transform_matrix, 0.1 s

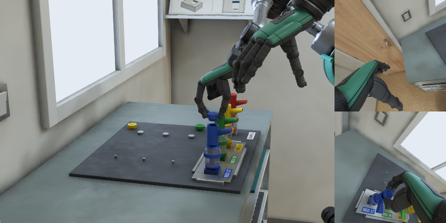R 468 -81 179, 0 0 -100, 85 -53 0, 23, tips 15 27 124, 24 65 125, 6 64 125, -10 43 56, -22 42 51. L 422 266 336, -1 0 -100, -100 -3 1, 96, tips 15 12 123, 21 -106 124, 4 -106 125, -13 -107 122, -28 -104 102. Base. Camera 678 1174 553, -7 -96 -28, -100 8 -2
right matrix: 0.528 0.849 0.005 0.468 0.849 -0.528 0.000 -0.081 0.002 0.004 -1.000 0.179; gripper: 0.023; thumb: 0.015 0.027 0.124; index: 0.024 0.065 0.125; middle: 0.006 0.064 0.125; ring: -0.010 0.043 0.056; little: -0.022 0.042 0.051
left matrix: 0.030 -0.999 -0.009 0.422 -1.000 -0.030 -0.001 0.266 0.000 0.009 -1.000 0.336; gripper: 0.096; thumb: 0.015 0.012 0.123; index: 0.021 -0.106 0.124; middle: 0.004 -0.106 0.125; ring: -0.013 -0.107 0.122; little: -0.028 -0.104 0.102
base: 0.000 0.000 0.000

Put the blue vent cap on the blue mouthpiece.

right matrix: 0.529 0.849 0.005 0.469 0.849 -0.529 0.001 -0.082 0.003 0.004 -1.000 0.164; gripper: 0.008; thumb: 0.018 0.055 0.114; index: 0.022 0.051 0.121; middle: 0.005 0.051 0.120; ring: -0.010 0.043 0.055; little: -0.021 0.041 0.052
left matrix: 0.030 -0.999 -0.010 0.422 -1.000 -0.030 0.000 0.266 0.000 0.010 -1.000 0.336
